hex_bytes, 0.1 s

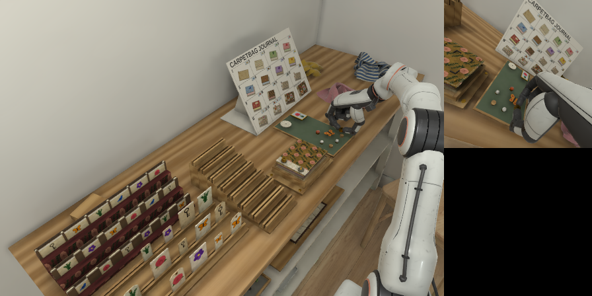R 418 789 1012, 2 100 0, -66 1 75, 1, tips 25 50 154, 26 81 156, 9 64 89, -14 61 79, -31 59 72. Base. Camera 1634, -2 65 76, 100 3 0

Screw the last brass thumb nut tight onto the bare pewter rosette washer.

91780F78B8107F36A0FFF800800800800800800800800800800800800800800800800800800
